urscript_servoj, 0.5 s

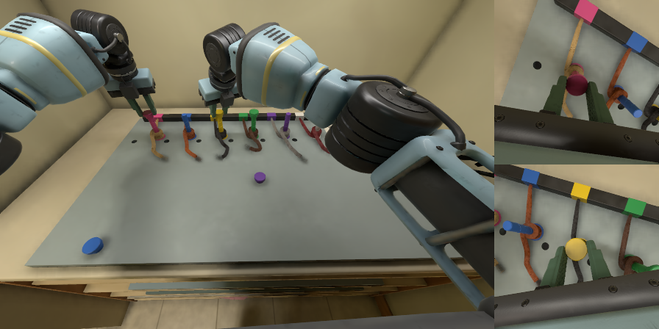R joints 129 -6 -82 41 78 -74 20, 719 61 921, 40 21 -89, 47 -88 1, 30. L joints 130 24 -79 45 -102 93 -147, 729 292 923, 20 5 -98, 22 -97 0, 30. Torso joints 294. Base. Head -3 47. Camera 228 -4 1193, 68 -4 -73, -5 -100 0
servoj([2.2580, -0.1076, -1.4298, 0.7215, 1.3669, -1.2867, 0.3506]) # right
rq_move(185) # right
servoj([2.2611, 0.4226, -1.3838, 0.7916, -1.7844, 1.6213, -2.5666]) # left
rq_move(185) # left
set_torso([0.294])
set_base([0.000, 0.000, 0.0000])
set_head([-0.0523, 0.8215])

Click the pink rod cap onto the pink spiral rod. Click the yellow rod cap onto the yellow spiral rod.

servoj([2.2602, -0.1099, -1.4289, 0.7194, 1.3677, -1.2885, 0.3510]) # right
rq_move(152) # right
servoj([2.2602, 0.4227, -1.3838, 0.7921, -1.7839, 1.6217, -2.5661]) # left
rq_move(153) # left
set_base([0.000, 0.000, 0.0001])
set_head([-0.0540, 0.8190])
